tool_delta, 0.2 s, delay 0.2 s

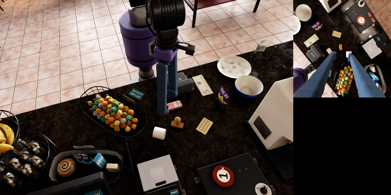R 31 694 494, 1 100 1, -46 1 -89, 71. Camera 1847, -7 80 59, 100 9 0

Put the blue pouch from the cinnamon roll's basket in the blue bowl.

R440579502499500489481
